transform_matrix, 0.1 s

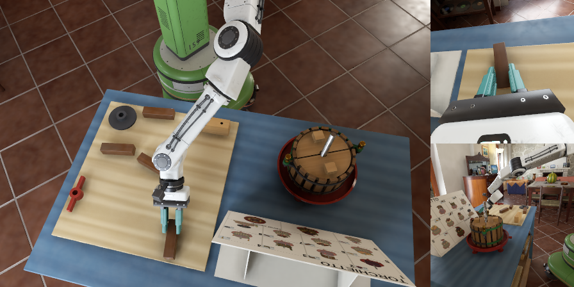R 699 -633 48, 54 -54 -65, -71 -71 0, 29. Base. Camera 999 -658 1014, -39 27 -88, 65 76 -5
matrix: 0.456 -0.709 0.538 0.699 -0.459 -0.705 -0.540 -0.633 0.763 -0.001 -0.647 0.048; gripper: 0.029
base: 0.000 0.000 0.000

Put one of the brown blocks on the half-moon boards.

matrix: 0.455 -0.708 0.539 0.699 -0.458 -0.706 -0.540 -0.632 0.763 -0.001 -0.646 0.054; gripper: 0.000
